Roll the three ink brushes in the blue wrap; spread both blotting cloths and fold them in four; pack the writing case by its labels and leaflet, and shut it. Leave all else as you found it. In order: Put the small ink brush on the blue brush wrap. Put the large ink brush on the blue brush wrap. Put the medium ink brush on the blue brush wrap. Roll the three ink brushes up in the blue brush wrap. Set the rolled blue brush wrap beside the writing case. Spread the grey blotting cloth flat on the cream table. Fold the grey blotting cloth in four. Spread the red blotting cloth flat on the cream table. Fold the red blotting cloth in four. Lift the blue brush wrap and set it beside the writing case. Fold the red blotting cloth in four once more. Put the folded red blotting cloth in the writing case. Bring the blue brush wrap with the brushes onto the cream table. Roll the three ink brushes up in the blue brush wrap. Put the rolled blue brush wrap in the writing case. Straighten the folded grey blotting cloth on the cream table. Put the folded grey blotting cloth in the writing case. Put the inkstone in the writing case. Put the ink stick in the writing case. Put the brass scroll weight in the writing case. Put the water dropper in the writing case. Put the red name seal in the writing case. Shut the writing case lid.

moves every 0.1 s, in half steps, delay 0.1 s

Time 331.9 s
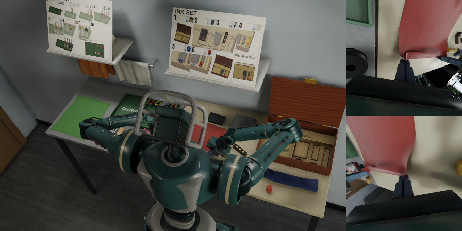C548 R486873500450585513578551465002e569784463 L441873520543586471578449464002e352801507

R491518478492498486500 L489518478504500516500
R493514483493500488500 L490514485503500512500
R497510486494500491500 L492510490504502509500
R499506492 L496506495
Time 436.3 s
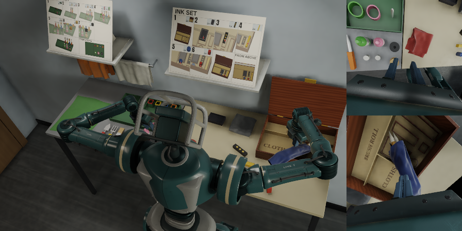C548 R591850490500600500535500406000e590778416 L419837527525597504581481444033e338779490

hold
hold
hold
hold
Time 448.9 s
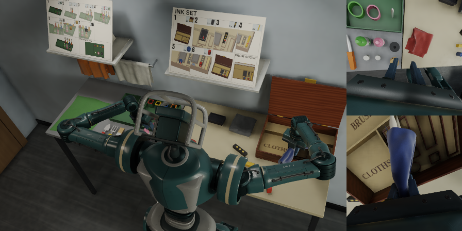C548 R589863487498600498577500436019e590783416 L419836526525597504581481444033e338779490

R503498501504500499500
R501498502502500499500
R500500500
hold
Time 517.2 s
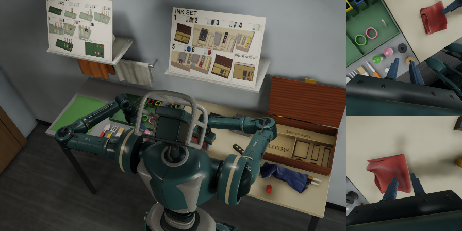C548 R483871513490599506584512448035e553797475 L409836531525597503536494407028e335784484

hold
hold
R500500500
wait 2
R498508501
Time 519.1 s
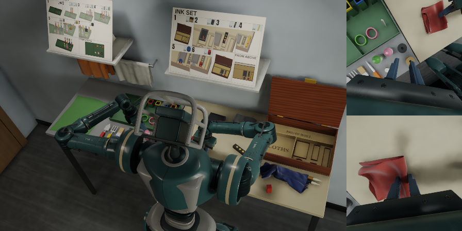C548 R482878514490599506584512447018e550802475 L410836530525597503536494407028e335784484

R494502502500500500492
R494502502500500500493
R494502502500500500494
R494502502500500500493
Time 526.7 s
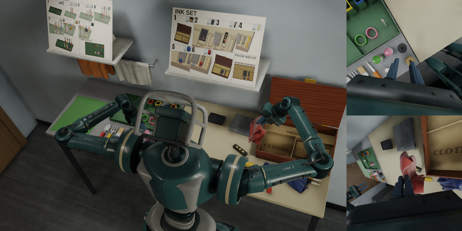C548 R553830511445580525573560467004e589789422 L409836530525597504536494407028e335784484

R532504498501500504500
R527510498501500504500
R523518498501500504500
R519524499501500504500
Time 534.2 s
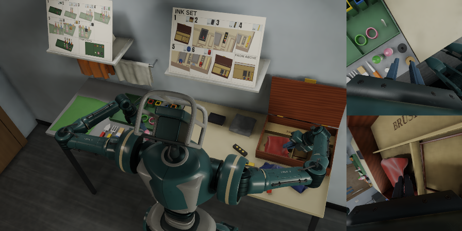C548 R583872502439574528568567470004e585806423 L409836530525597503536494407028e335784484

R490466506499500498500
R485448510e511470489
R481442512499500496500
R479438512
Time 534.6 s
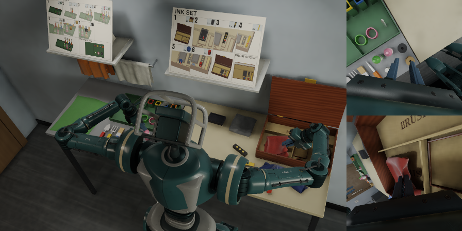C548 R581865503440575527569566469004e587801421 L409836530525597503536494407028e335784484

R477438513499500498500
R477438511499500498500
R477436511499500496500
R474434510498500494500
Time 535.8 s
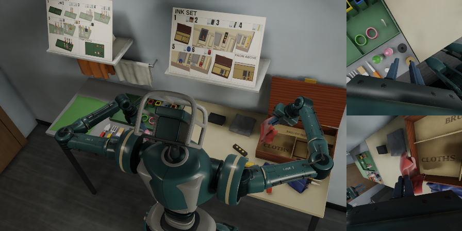C548 R562832512447581524574558467004e589790424 L410836530525597504536494407028e335784484

R436496529499500496500
R446496526
R458498519499500498500
R477508511
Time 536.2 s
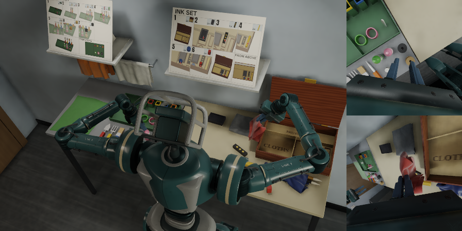C548 R550832518449583523575556466004e587790431 L409836531525597503536494407028e335784484

R490520506501500502500
R498536501
R498546501501500504500
R498548501501500504500e499514496
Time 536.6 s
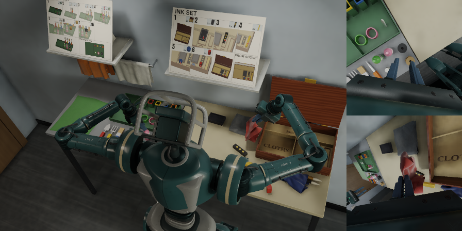C548 R547837519448582523575557466004e587793431 L410836530525597503536494407028e335784484

R500544500501500504500
R506536498503500503500
R511532496504500505500
R520526492503500507500
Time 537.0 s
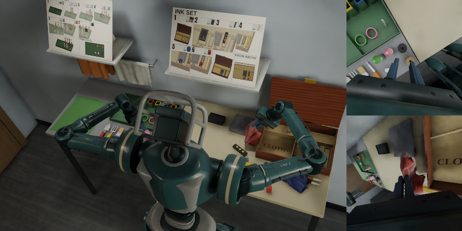C548 R548846519446580525573560467004e586796430 L409836530525597503536494407028e335784484

R527524487503500507500
R535522484503502507500
R537520484503502507500
R537520484503500507500
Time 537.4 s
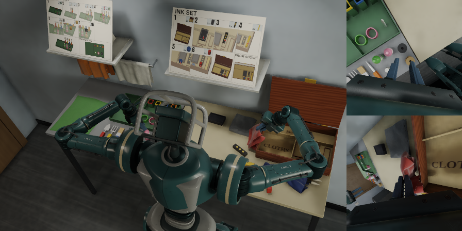C548 R554851516442577527570564468004e587799426 L409836530525597503536494407028e335784484

R535516484504498505500
R535514484501500504500
R535512484501500504500
R537512484501500504500
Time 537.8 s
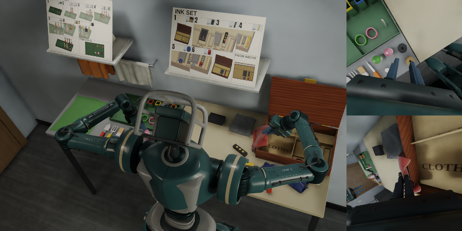C548 R561854513439574528567567469004e587800423 L409836530525597503536494407028e335784484

R537512484
R535510484501500502500
R532508488
R526506490501500502500
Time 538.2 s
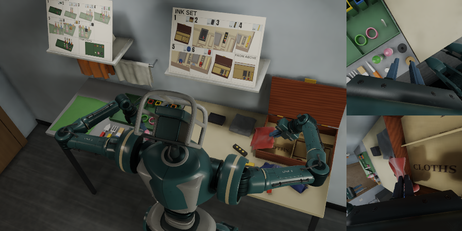C548 R569856509437573529566569470004e587801421 L409836530525597503536494407028e335784484

R518506491
R510504494
hold
hold
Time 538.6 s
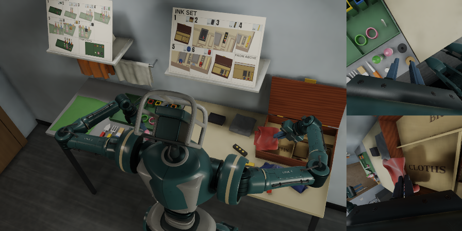C548 R572857508437572529566569470004e587801421 L409836530525597503536494407028e335784484

hold
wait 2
R505500502497504503500
R511500502493508505500e500494506
R516502502491510506500
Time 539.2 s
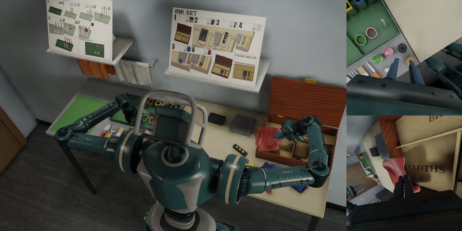C548 R573857508437572529564570468004e587801422 L409836530525597503536494407028e335784484

R518504502491512504500
R519504499491512504500
R521504498493510503500
R521506494494506502500
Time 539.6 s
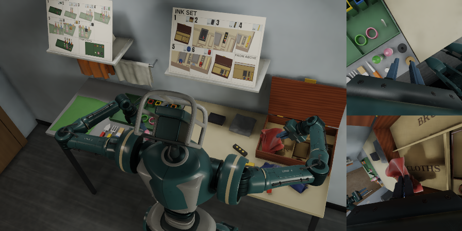C548 R577858508437572529559569458004e587801423 L409836530525597503536494407028e335784484

R522510491494504502500
R525514488496504501500
R527514487
R527516487498502501500
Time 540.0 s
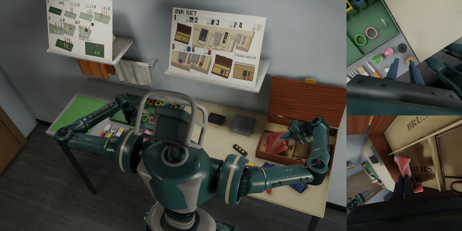C548 R581860506437572529557568454004e587802423 L409836530525597503536494407028e335784484

R523516489
R519520488
R517520489501498497500
R513518490
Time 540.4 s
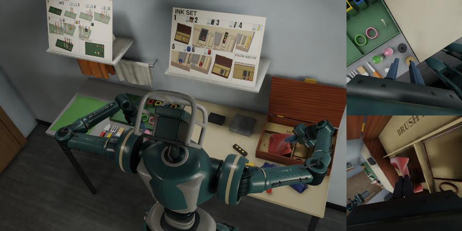C548 R586864503437572529557568454004e586803424 L409836530525597503536494407028e335784484

R510512494500498496500
R507508497
hold
hold
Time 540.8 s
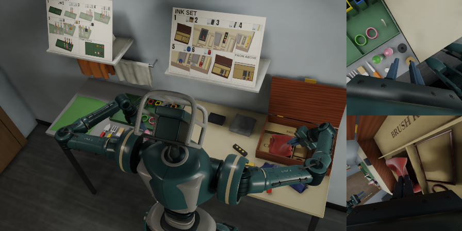C548 R588866502438573528559567455004e586804424 L409836530525597503536494407028e335784484

hold
R496508501
R493516503
R489524504
R488524503501498497500
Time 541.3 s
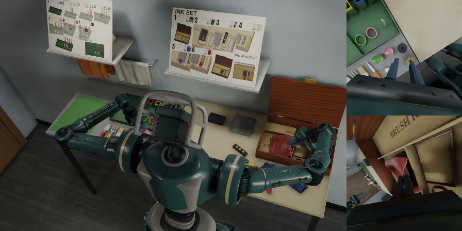C548 R587868503438573528559567455004e585805425 L409836530525597503536494407028e335784484

R490522502
R493516503
R496510501
R498504501
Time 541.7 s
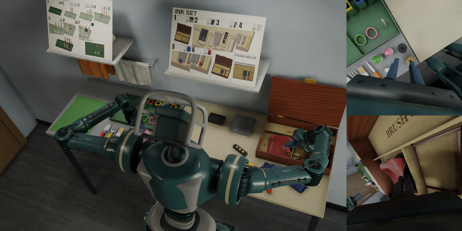C548 R585872503439574528560567456004e585806425 L409836530525597503536494407028e335784484

R500502500
hold
R500502500499500498510
R500502500499500498504
R500502500500500500506
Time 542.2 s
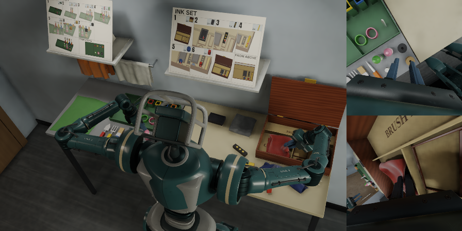C548 R585872503439574528561566456010e585806425 L409836530525597503536494407028e335784484

hold
R498502501
hold
R502504499500500500505
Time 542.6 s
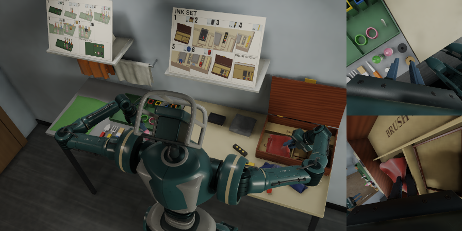C548 R585872503439574528560566456013e585806425 L409836530525597504536494407028e335784484

R502504499
R506506498497500499503
R512500493
R522494489499500496500
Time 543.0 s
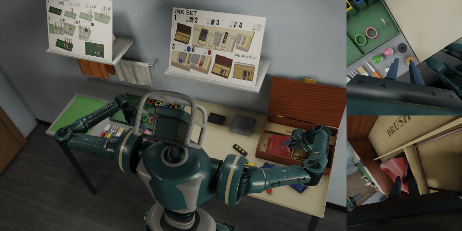C548 R584872504439574527561566456018e585806426 L409836530525597503536494407028e335784484

R528482485500500494503e511478489
R526472485500498494500
R515464490498496490500
R505462496499494486500
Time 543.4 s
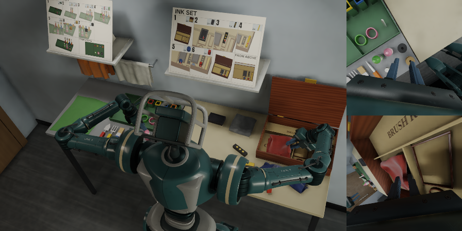C548 R589867501442577526564563456021e587802423 L410836530525597503536494407028e335784484

R497462499499492481500
R496462500498492479500
R496466500497492482500
R496476500499492486500
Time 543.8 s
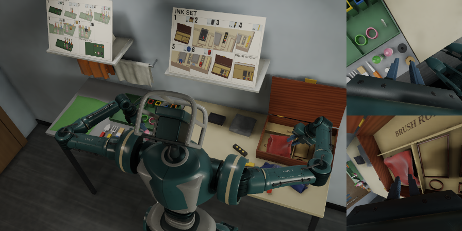C548 R588859501452585522575553460021e588797420 L409836530525597504536494407028e335784484

R497488499499496492500
hold
hold
R500500500
R497500499500500500497
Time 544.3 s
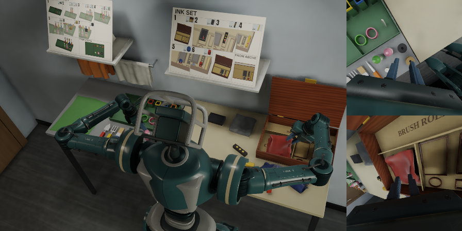C548 R588858501455587521577550461021e589796419 L410836530525597503536494407028e335784484

R492502497496498495500
R486502491493498488494
R480502488491496482500
R477502485488496479496
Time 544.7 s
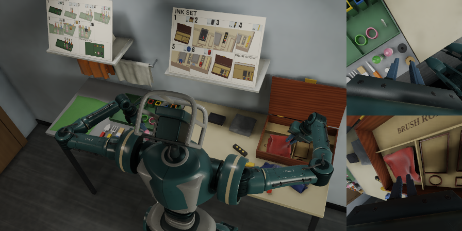C548 R585858499461591517582542460012e589794418 L409836530525597503536494407028e335784484

R475504484485496478500
R472506483484496476494
R471506481487496477500
R471506481487498477500
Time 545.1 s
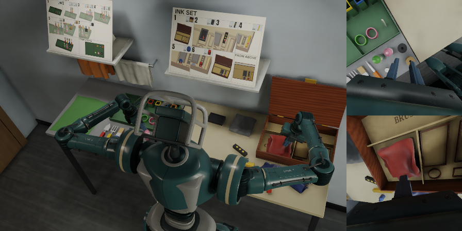C548 R580859496477597506588524459000e589793418 L409836530525597503536494407028e335784484

R472506483486498482500
R472508488487498484500
R474514489490498487500
R474522489491500488500e498500511
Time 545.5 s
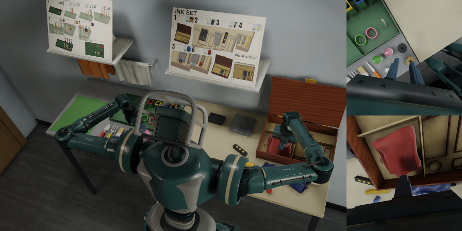C548 R574861493489599498591509459000e589792420 L409836531525597503536494407028e335784484

R474530489492500490500e498500516
R475536491494500491500
R478536494495500493500
R483534496496500495500
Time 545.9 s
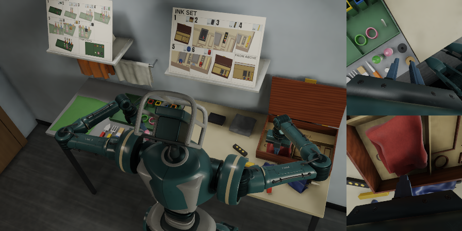C548 R569868491495600493591501459000e588794424 L409836530525597503536494407028e335784484

R490530497
R497526499
R499522498
R499518498
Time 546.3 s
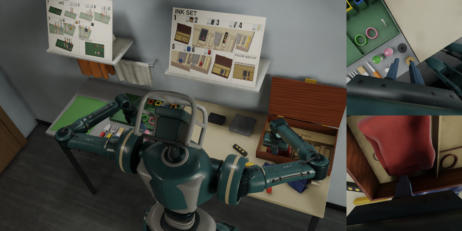C548 R568873490496600492591500459000e588796425 L409836530525597503536494407028e335784484

hold
R500502500
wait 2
R500504500
R500508500
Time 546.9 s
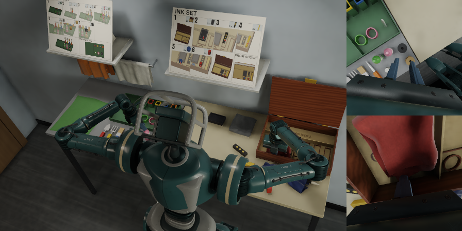C548 R568875490496600492591500459000e587797425 L409836530525597503536494407028e335784484

R500510500
R500510500
hold
hold
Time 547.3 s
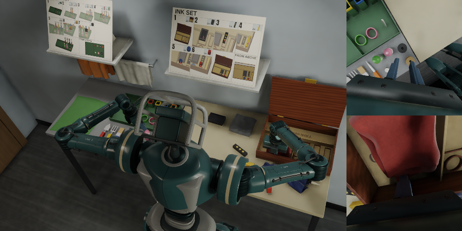C548 R568876490496600492591500459000e587797425 L409836530525597503536494407028e335784484

R500504500
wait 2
R495504504
R491504506
R488504507
R484502508
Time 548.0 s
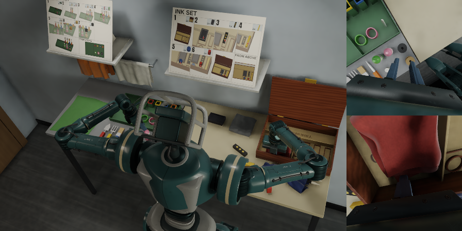C548 R567876491497600492591500459000e587797426 L409836530525597503536494407028e335784484

R482502509
R484502508
R488502507
R491502506
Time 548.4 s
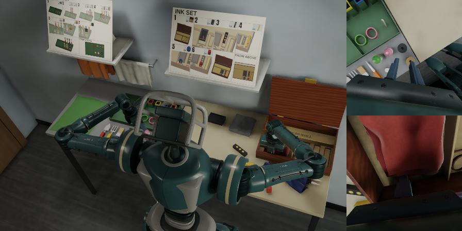C548 R564876493497600492591500459000e586798429 L409836530525597503536494407028e335784484

R495502504
hold
hold
hold
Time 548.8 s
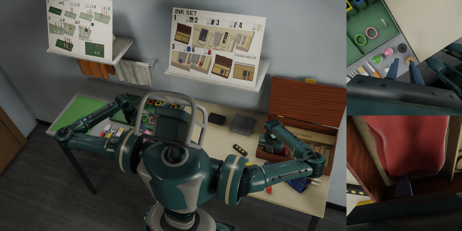C548 R563876494497600492591500459000e586798429 L409836530525597504536494407028e335784484

R500490500
R500478500
R501466502
R501460502500500500510
R508454499500502500507
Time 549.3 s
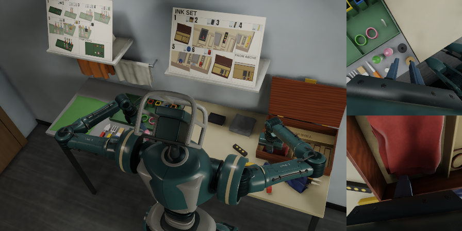C548 R563871494496600492591500459000e587796428 L409836530525597503536494407028e335784484

R516452496502506499514
R526448494501510497500
R533446491501514497516
R539448489501516497500e509472469
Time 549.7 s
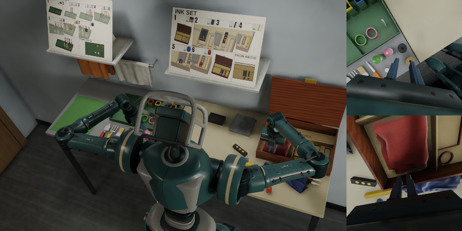C548 R567861493497600493589499454018e588792424 L409836530525597503536494407028e335784484

R538452487502516499507e507474474
R532460489502514499500
R525472492501510497500
R511484496
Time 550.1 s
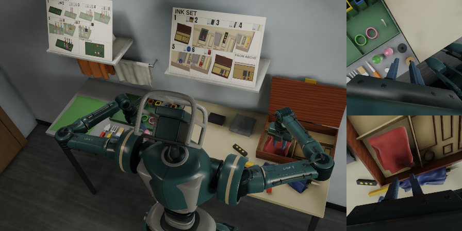C548 R574852491497600495583499445030e590788419 L409836530525597503536494407028e335784484

R504494499500502500500
hold
hold
R502500495502496499500 L521502494
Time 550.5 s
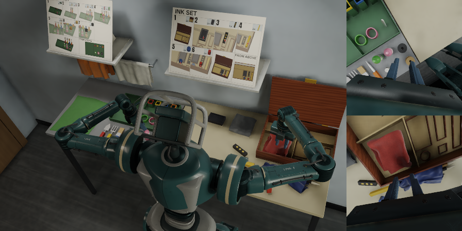C548 R575850490498600495582499443030e590788419 L409836530525597503536494407028e335784484

R505500490502490499500 L542502488498502501500
R509500484502486499500 L558502484498504501500
R510500481500486500500 L564504483497504499500
R509498479500484500500 L572504481
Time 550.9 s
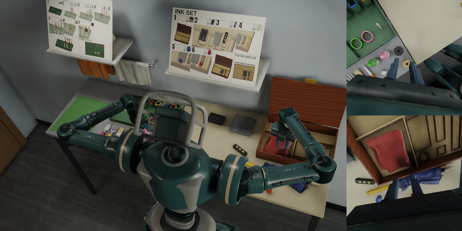C548 R576850488498600496586499450030e590787415 L418837528525597502534493406028e339782493

R509498479502484499500 L577504478497504497500
R511498479503482501500e500498485 L583504476e550484573
R510500477503480501500e501494474 L587504477497504499500
R511500474502480499500 L591504475497504499500
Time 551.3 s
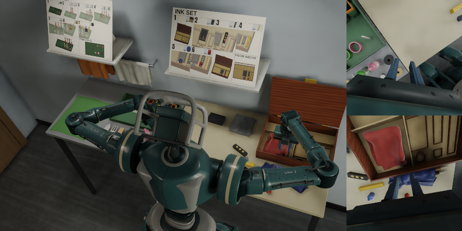C548 R578850484499600497592500461030e590787410 L435838523526597500532491406028e349780508

R513498473502480499500 L592506473497506497500
R511496474502480499500 L594504472497506497500
R511498472502478499500 L596504471497504497500e595488566
R511500472502478499500 L596506471497504497500e598490558
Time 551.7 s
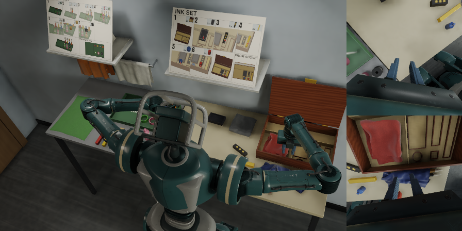C548 R581849478500600498597500475030e590786403 L455839518527596497528489405028e368778523

R513500473502478499500 L593506470497506497500e594492549
R511498474500480500500 L591506469496506495500
R509498473500480500500 L587506470
R509498473502480499500 L583506470499504496500
